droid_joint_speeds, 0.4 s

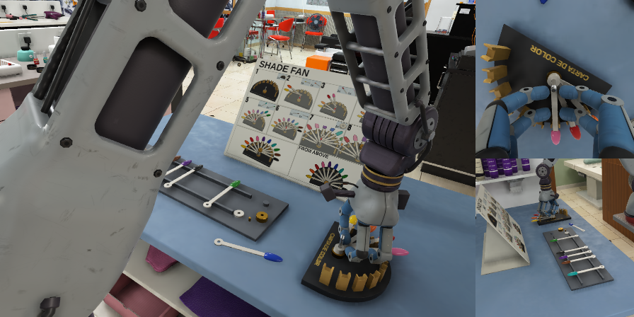R joints 23 27 114 0 40 -53, 758 -195 28, 1 0 -100, 86 50 0, 13, tips 18 -14 130, 18 14 131, -18 14 131, -18 -14 131. Torso joints 361. Base. Camera 267 -215 437, 76 45 -48, 54 -84 6

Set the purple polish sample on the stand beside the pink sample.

[0.00, -0.07, -0.03, 0.00, 0.10, 0.00, 0.90, 0.000, 0.000, 0.000, 0.000, 0.000, 0.000, 0.000, 0.000, 0.000, 0.000, 0.000, 0.000, 0.000, 0.000, 0.000, 0.000]
